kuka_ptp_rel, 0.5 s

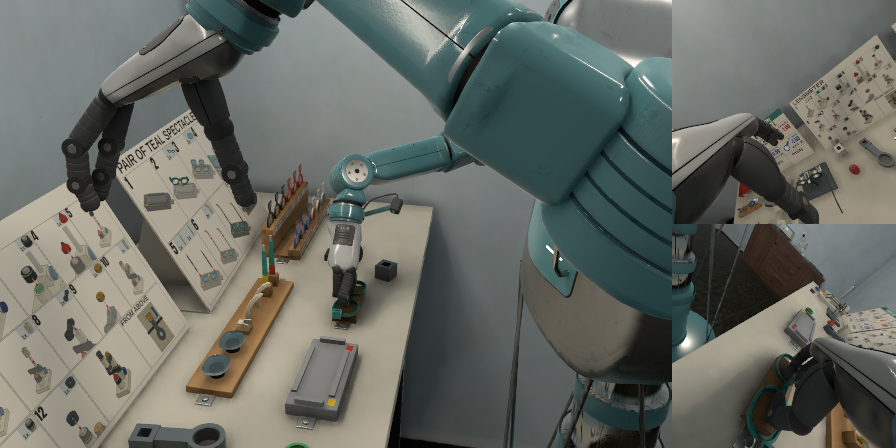R joints 20 42 -32 93 76 -65 -64, 396 -225 774, 0 0 -100, 17 99 0, 12, tips 17 27 107, 18 65 108, 6 44 65. L joints 97 58 -67 105 71 -88 44, 529 294 1177, 0 0 -100, -100 0 0, 96, tips 15 12 123, 21 -106 124, 4 -106 125. Torso joints 341. Base. Camera 383 766 1361, 3 -91 -41, -100 -4 1

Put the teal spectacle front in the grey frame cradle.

R: PTP_REL {A1 0.30, A2 1.62, A3 0.69, A4 3.52, A5 0.35, A6 -1.42, A7 2.83}
R: GRIP(0.0)
R: SET_middle({middle_x 0.0, middle_y 1.1, middle_z -2.0})
L: PTP_REL {A1 0.00, A2 0.08, A3 0.02, A4 0.11, A5 0.03, A6 -0.01, A7 0.03}
